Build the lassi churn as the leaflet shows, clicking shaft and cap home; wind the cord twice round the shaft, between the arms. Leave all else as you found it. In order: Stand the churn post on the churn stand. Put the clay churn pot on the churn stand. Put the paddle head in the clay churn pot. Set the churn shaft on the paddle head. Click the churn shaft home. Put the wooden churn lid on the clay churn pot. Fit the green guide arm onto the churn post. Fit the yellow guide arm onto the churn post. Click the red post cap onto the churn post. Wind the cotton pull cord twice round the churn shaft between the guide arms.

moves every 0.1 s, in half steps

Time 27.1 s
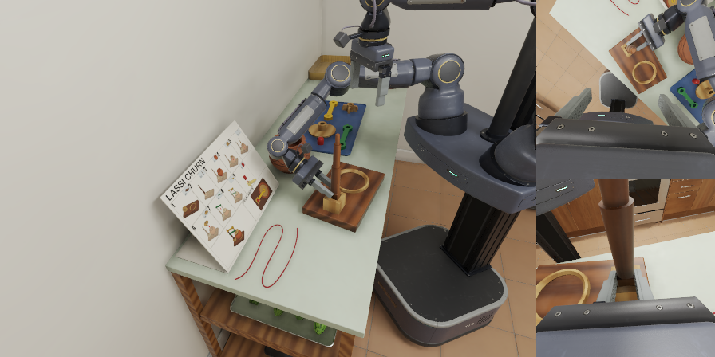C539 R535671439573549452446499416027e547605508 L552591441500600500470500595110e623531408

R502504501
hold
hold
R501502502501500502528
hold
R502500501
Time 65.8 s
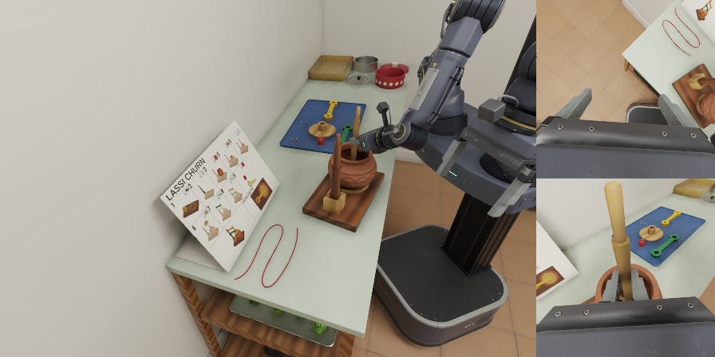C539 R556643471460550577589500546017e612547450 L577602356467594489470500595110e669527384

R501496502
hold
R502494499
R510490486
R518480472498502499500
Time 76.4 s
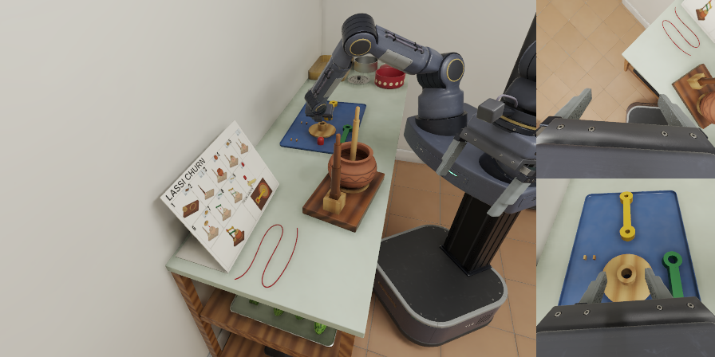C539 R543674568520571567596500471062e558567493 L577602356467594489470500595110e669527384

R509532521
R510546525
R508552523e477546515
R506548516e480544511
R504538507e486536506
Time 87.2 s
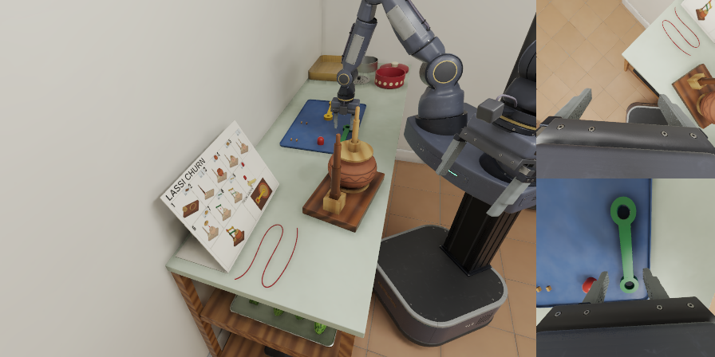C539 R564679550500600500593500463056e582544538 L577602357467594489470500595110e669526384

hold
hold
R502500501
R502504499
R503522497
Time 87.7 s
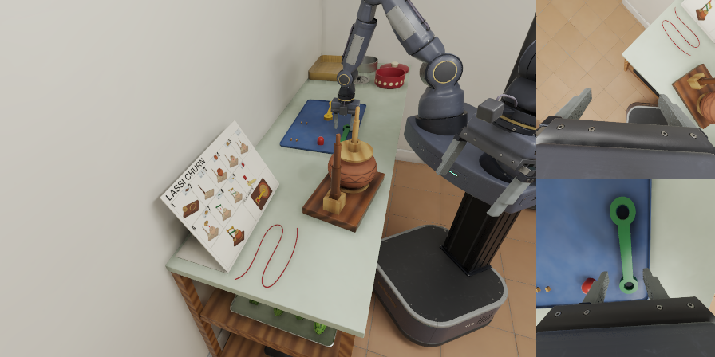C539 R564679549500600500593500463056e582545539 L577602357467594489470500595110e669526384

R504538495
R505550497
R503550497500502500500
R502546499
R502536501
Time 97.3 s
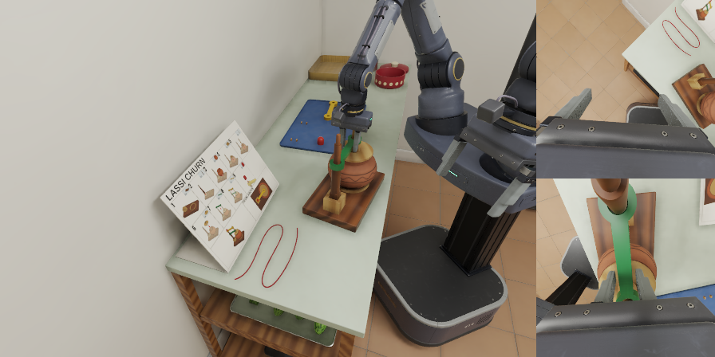C539 R549644460500600500415500553032e588534504 L577602356467594489470500595110e669526384

R502496501
R502492501
R501476502
R503456503
R513430514500498500500
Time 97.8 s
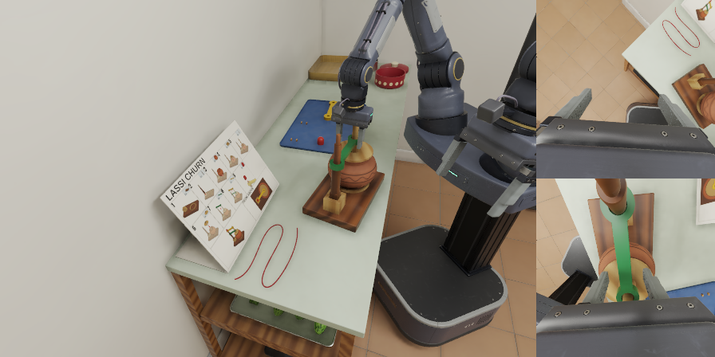C539 R549639460500600500416500554056e590532506 L577602356467594489470500595110e669526384

R522410525500496500500
R530402535500494500500
R534402542500494500500
R536414560500494500500
R533432577501492498500
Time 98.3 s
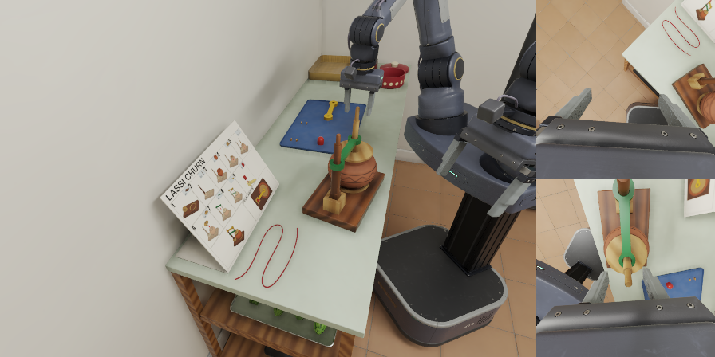C539 R556615470499600500413499550056e607526522 L577602356467594489470500595110e669526384

R526468594501494498500
R515506604500496500500
R508532606502496501500
R504544605502496501500
R504548601500496500500
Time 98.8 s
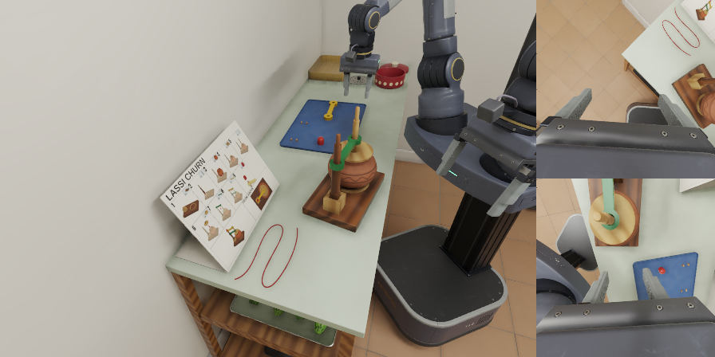C539 R560617496499600500411500545056e621526534 L577602356467594489470500595110e669526384

R505550603
R505550603502496501500
R503548602
R504548601500498500500
R504548599500496500500
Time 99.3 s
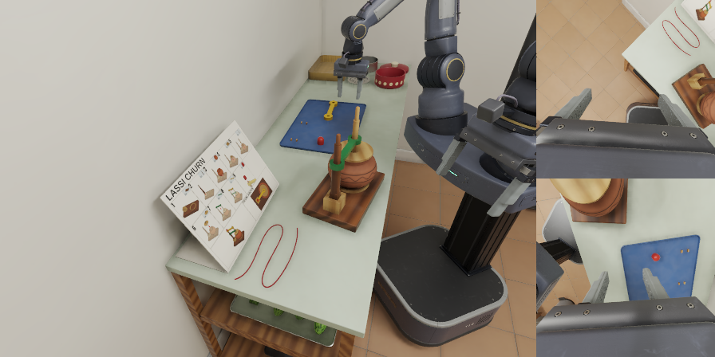C539 R560630523500600499410500543056e623526535 L577602356467594489470500595110e669526384

R504548601
R503548602502496501500
R503548602
R504548601502498501500
R504548599502496501500
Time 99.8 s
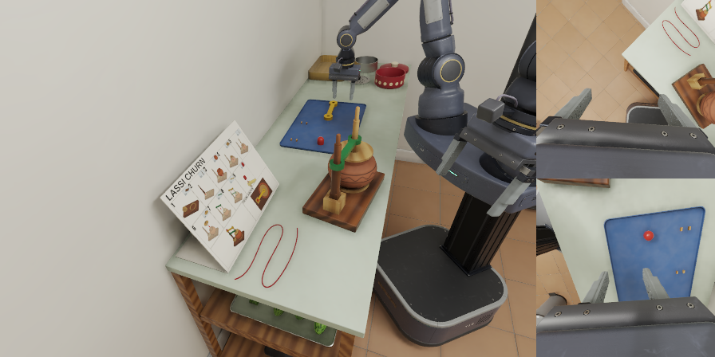C539 R561644550500600500409500541056e612528534 L577602356467594489470500595110e669526384

R504548601
R503548602500496500500
R504548601
R504548599501496502500
R504548601501496502500
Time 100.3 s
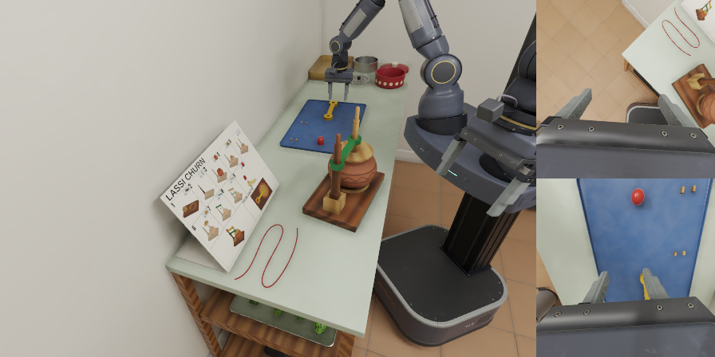C539 R561657576500600500407500538056e596537541 L577602357467594489470500595110e669526384

R504548601500496500500
R504548599500496500500
R504548599
R504548601502498501500
R503546596502496501500
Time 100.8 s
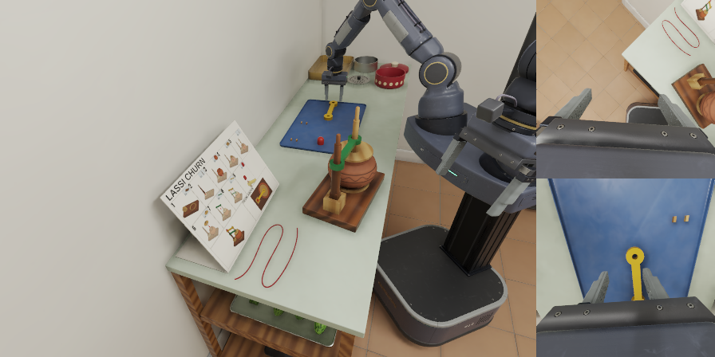C539 R562670604500600500406501535056e587554557 L577602357467594489470500595110e669526384

R504542590
R504536576501498502500
R502524552
R501510525
hold
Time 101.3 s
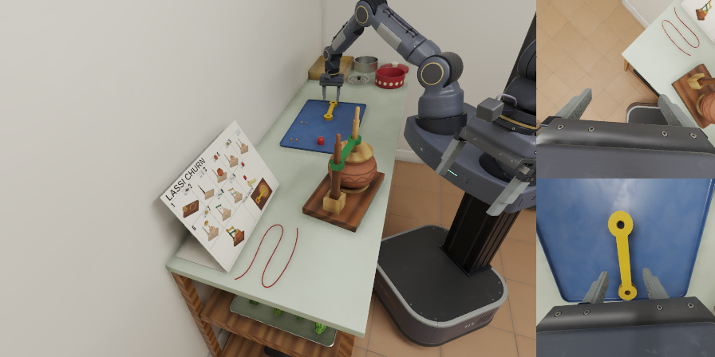C539 R562679621500600500406500533056e586568568 L577602357467594489470500595110e669526384

hold
hold
hold
hold
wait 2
R503516497
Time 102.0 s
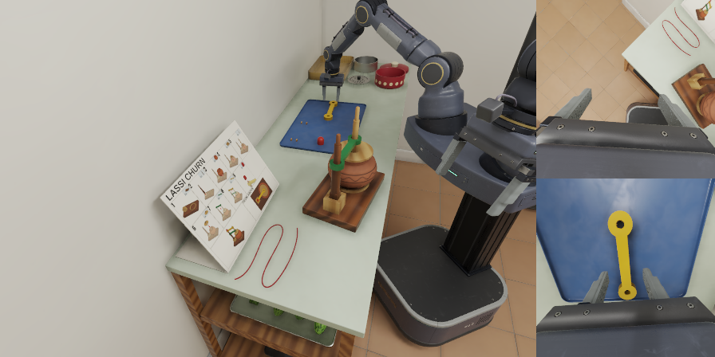C539 R562679621500600500406499533056e586567567 L577602357467594489470500595110e669526384

R505536495
R505550495
R503550497500498500500e485538510
R502546499
R501538498500500500500
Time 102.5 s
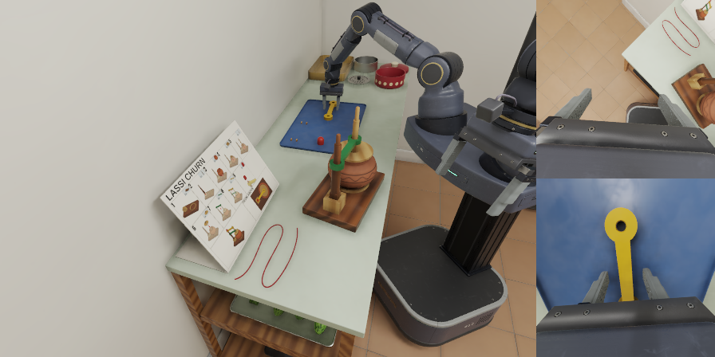C539 R562692620500600500405500532056e583575570 L577602357467594489470500595110e669526384

R502522499
hold
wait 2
R502496499500500500460
R502498499500500500460
R502498499500500500460
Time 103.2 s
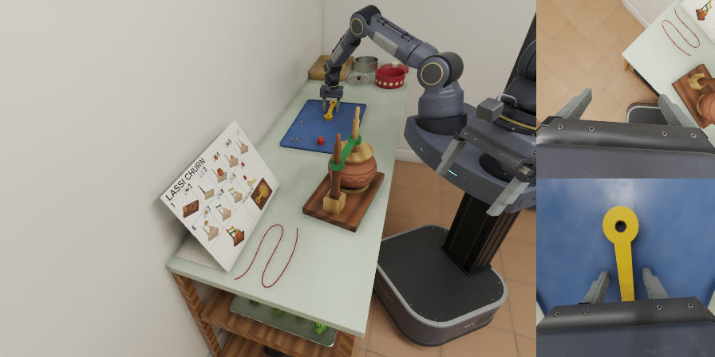C539 R562694620500600500406500533056e583578571 L577602357467594489470500595110e669526384

hold
R502498501500500500460
R502498501500500500463
hold
hold
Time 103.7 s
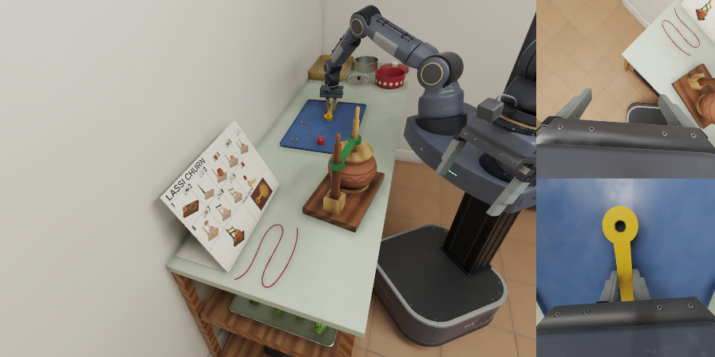C539 R562694620500600500406500533021e583578571 L577602357467594489470500595110e669526384

hold
hold
R502486499
R504464495
R504448478
R507444450500502500500
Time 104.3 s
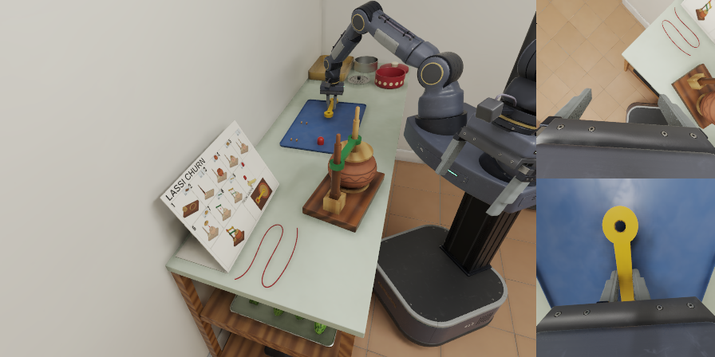C539 R563689619500600500406500533021e584572569 L577602357467594489470500595110e669526384

R511446422
R516450405500504500500
R516454397
R517454393500504500500
R517454393498504499500
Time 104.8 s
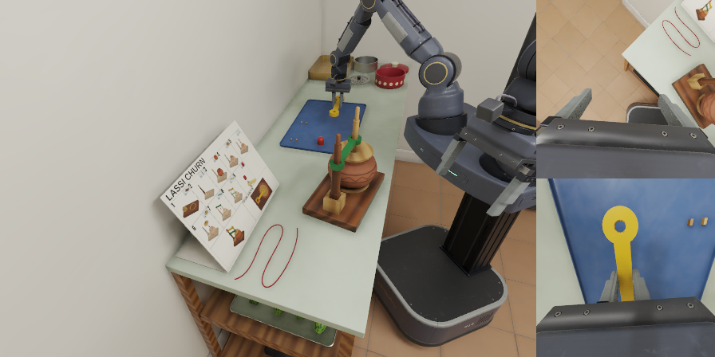C539 R566675594500600501407500536021e587552555 L577602357467594489470500595110e669526384

R517454393498504499500
R518454395e526440437
R516454397500504500500
R516454397
R516454395498504499500
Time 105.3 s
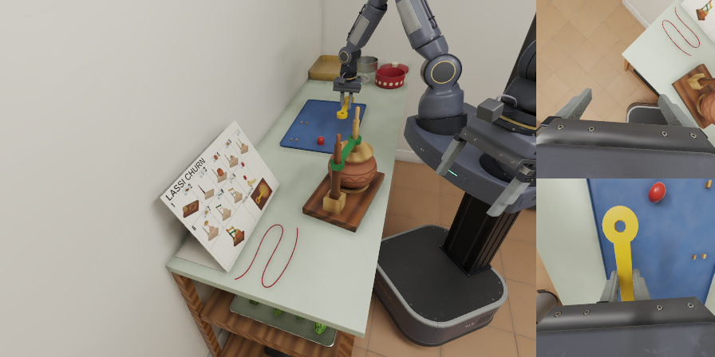C539 R569665569500600501408499539021e596536539 L577602357467594489470500595110e669526384

R517454393498504499500
R516456395500504500500
R517456393500504500500
R516454395498504499500
R515454394498504499500
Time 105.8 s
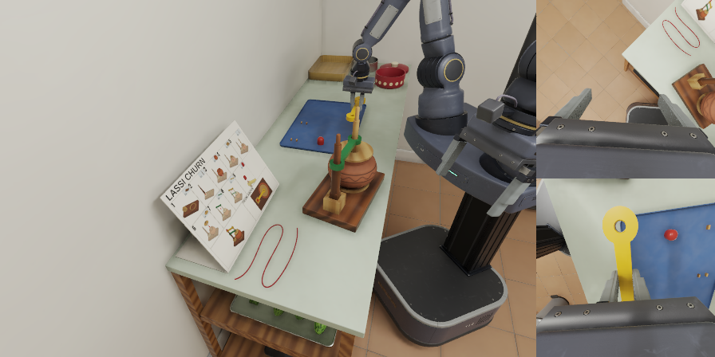C539 R574652538500600500409500542021e616527533 L577602356467594489470500595110e669526384

R516456397
R516454395500504500500
R516454395500506500500
R515454394498506499500
R513454394
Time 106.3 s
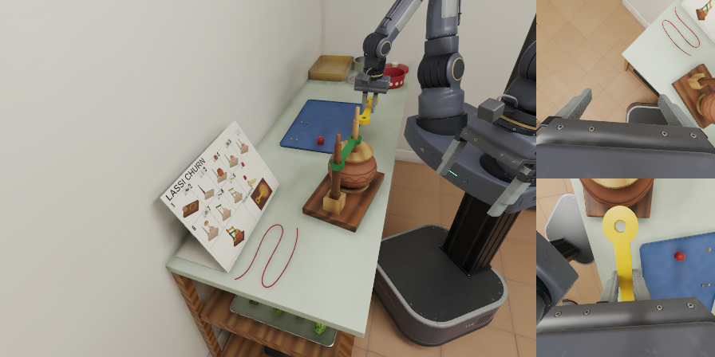C539 R578640511500600501411499545021e627527538 L577602356467594489470500595110e669526384

R506454394498504499500
R502454395498506499500
R496452395
R490450394498504499500
R483450396499504498500
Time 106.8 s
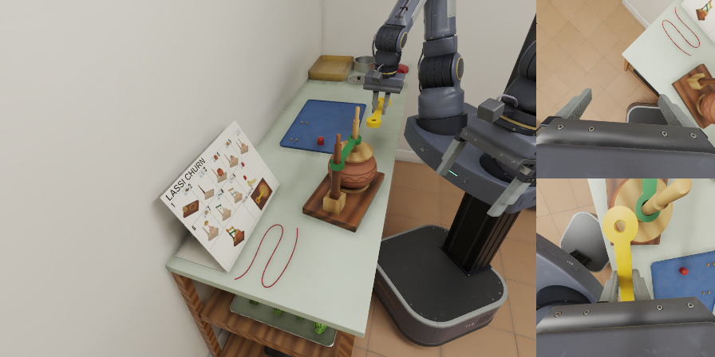C539 R578627483499600501412499548021e620526533 L577602356467594489470500595110e669526384

R476450398498504499500
R469450400498504499500
R466450404498506499500
R461450408
R455452413498504499500e467502431
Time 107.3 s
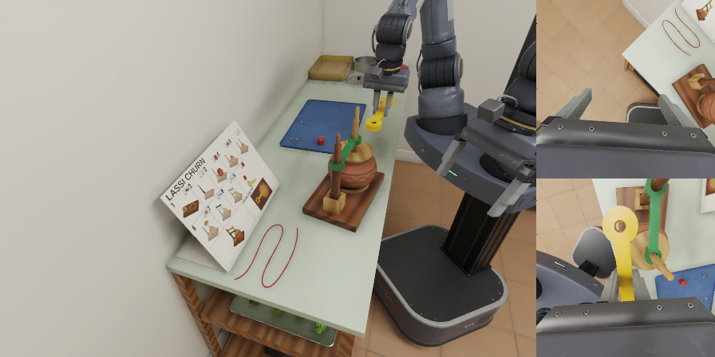C539 R569614457500600501414500552021e609525516 L577602356467594489470500595110e669526384

R460458427
R468466443499502502500
R482480468499502502500
R493490488
hold
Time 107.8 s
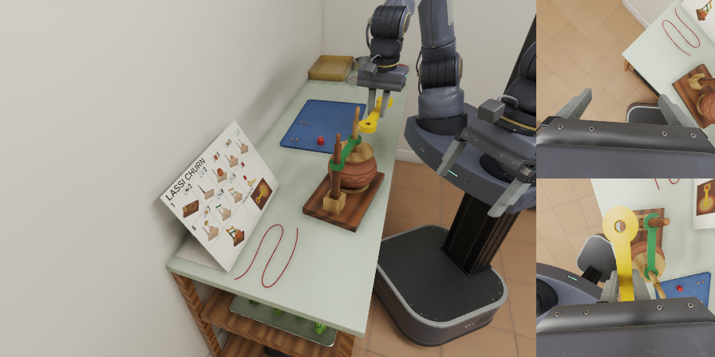C539 R562607444500600500415500553021e605526506 L577602356467594489470500595110e669526384

hold
R501500502
hold
hold
R501500504
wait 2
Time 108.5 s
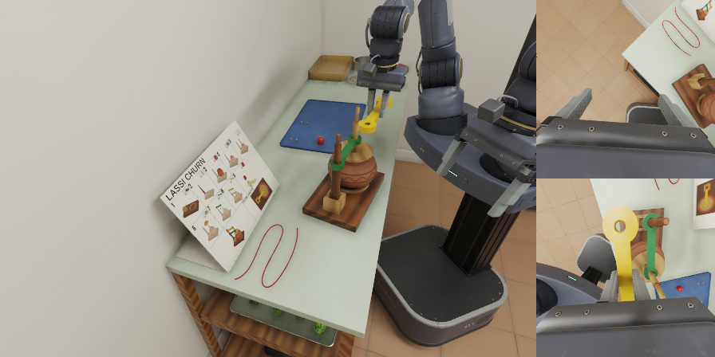C539 R562607444500600500415500553021e605526506 L577602356467594489470500595110e669526384

hold
R484500512
R466500526
R446500537
R441502542
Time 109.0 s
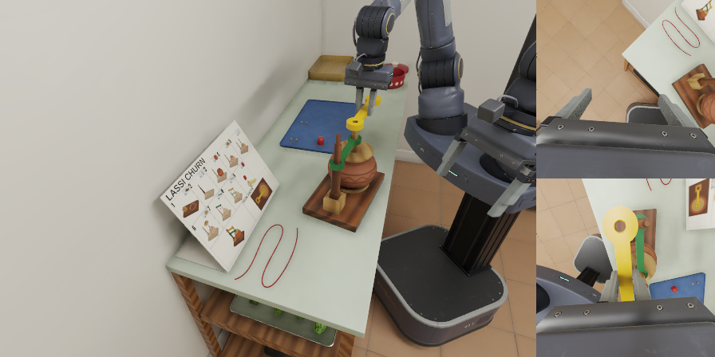C539 R553608450500600500415500553021e603526507 L577602356467594489470500595110e669526384

R448506538
R463510529
R479516517
R492524506
R499528502
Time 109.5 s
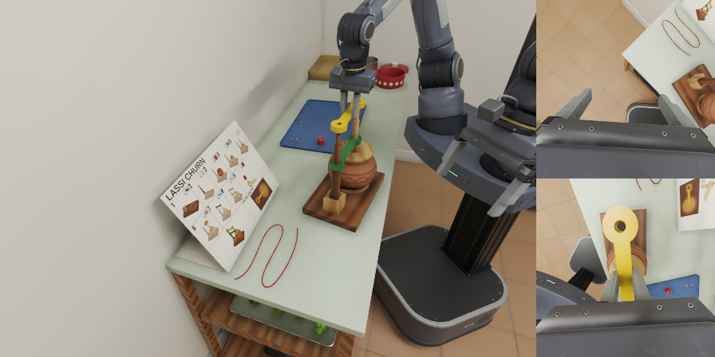C539 R546612454500600500415500553021e599528506 L577602356467594489470500595110e669526384

R501526502
R504528501
R504528501
R501528502
R501528502
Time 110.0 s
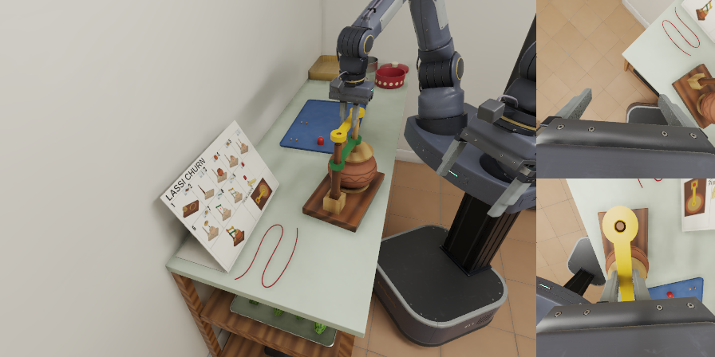C539 R546620455500600500415500553021e597529505 L577602356467594489470500595110e669526384

R501526502
R502526501
R502516501
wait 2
R501500502500500500527
hold
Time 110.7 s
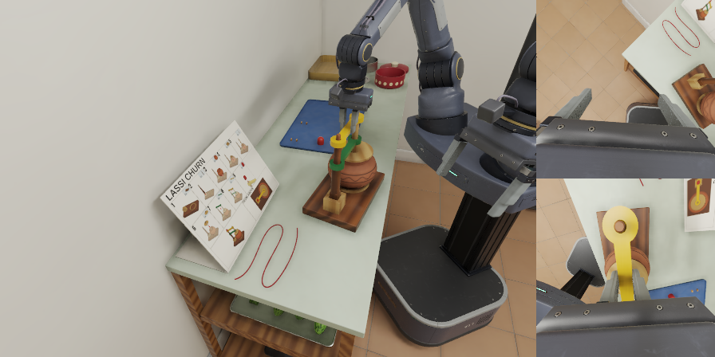C539 R546624454500600500415500553021e595530504 L577602356467594489470500595110e669526384

R501498502
hold
R502494501
R502490501
R502476501
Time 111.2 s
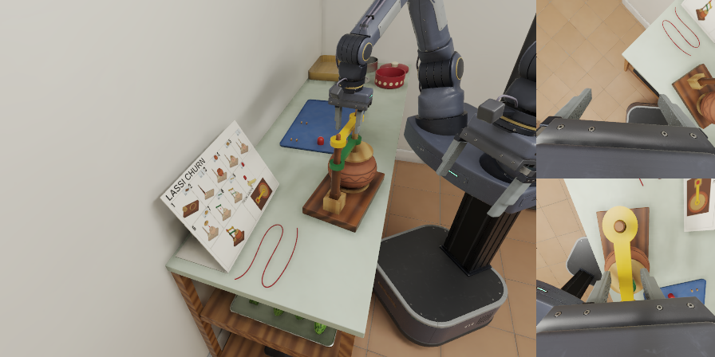C539 R546624455500600500415500553048e595530504 L577602356467594489470500595110e669526384

R498460506
R476450529500504500500
R450452553500508500500
R434466573500510500500
R437486584500510500500
